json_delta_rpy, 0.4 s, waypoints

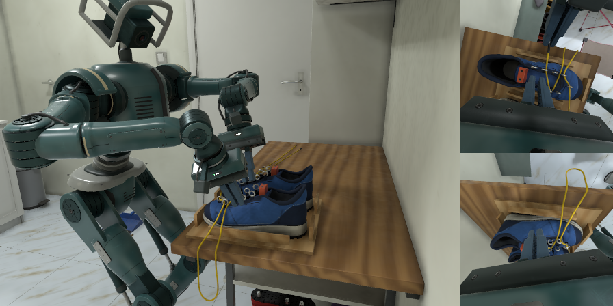R 506 -251 121, 20 46 -86, -91 -24 -34, 4. L 497 -158 143, 29 -32 -90, -96 -14 -26, 7. Base. Camera 795 -931 435, -39 88 -27, 92 40 -3

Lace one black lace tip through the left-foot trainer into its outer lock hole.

{"right": {"position": {"x": -7.2, "y": -3.5, "z": 5.4}, "rotation": {"roll": -5.7, "pitch": 5.8, "yaw": -8.3}, "grip": 0.00}, "left": {"position": {"x": 34.5, "y": 15.0, "z": 11.1}, "rotation": {"roll": -9.0, "pitch": 11.5, "yaw": -2.5}, "grip": 0.08}}
